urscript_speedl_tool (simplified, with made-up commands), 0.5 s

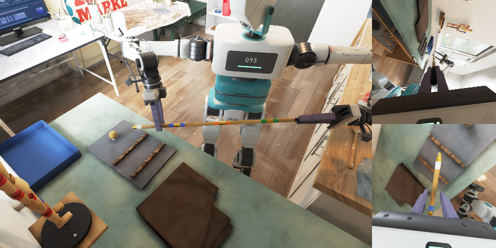R -113 612 572, 9 95 -30, 8 29 95, 39. L 431 555 542, -99 11 4, -12 -91 -39, 14. Base. Camera 1612, -1 73 69, 100 1 0

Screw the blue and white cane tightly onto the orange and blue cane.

right: speedl(in_tool([0.000, -0.001, 0.006, 0.29, 0.01, 0.00]), a=5)
right: rq_move(176)
left: speedl(in_tool([0.001, 0.000, 0.000, 0.03, -0.01, -2.09]), a=5)
left: rq_move(255)
set_base([0.000, 0.000, 0.000])
